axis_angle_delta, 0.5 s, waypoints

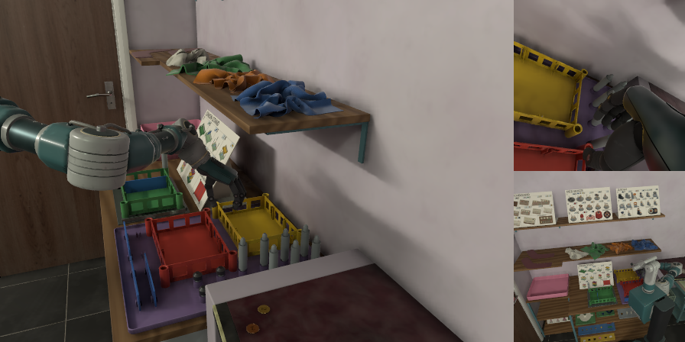R 540 -383 183, 1 -2 -100, 76 -65 2, 41, tips 15 18 124, 21 75 125, 4 75 125, -13 75 121, -28 78 110. Base. Camera -66 -1144 679, 64 67 -38, 73 -69 1

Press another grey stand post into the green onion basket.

position: -2.1 -9.3 -4.0; rotation: 0.12 0.00 -0.99 10.9; thumb: 0.0 0.0 0.0; index: 0.1 0.0 0.0; middle: 0.0 0.1 -0.1; ring: 0.0 0.0 0.0; little: 0.0 0.0 0.0
base: 0.0 0.0 0.0
